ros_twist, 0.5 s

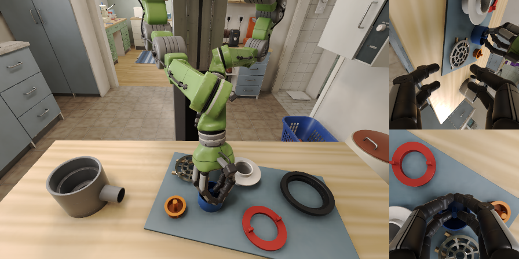R 627 -75 64, 29 6 -96, 20 -98 0, 0, tips 18 -6 147, 18 6 147, -18 12 147, -18 -12 147. L 385 -62 110, 62 -38 -68, 70 -13 71, 53, tips 18 35 146, 18 -34 146, -18 -34 146, -18 34 146. Base. Camera 866 -178 468, -78 14 -61, 16 99 3

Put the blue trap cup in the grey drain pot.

right_twist: {linear: {x: 0.000, y: -0.001, z: 0.083}, angular: {x: 0.00, y: 0.00, z: 0.00}}
right_gripper: {position: 0.000}
right_thumb: {thumb_x: 0.000, thumb_y: -0.011, thumb_z: 0.004}
right_index: {index_x: 0.000, index_y: 0.012, index_z: 0.006}
right_middle: {middle_x: 0.000, middle_y: 0.014, middle_z: 0.007}
right_ring: {ring_x: 0.000, ring_y: -0.012, ring_z: 0.007}
left_twist: {linear: {x: 0.000, y: 0.000, z: 0.000}, angular: {x: 0.00, y: 0.00, z: 0.00}}
left_gripper: {position: 0.053}
left_thumb: {thumb_x: 0.000, thumb_y: 0.000, thumb_z: 0.000}
left_index: {index_x: 0.000, index_y: 0.000, index_z: 0.000}
left_middle: {middle_x: 0.000, middle_y: 0.000, middle_z: 0.000}
left_ring: {ring_x: 0.000, ring_y: 0.000, ring_z: 0.000}
cmd_vel: {linear: {x: 0.000, y: 0.000}, angular: {z: 0.000}}
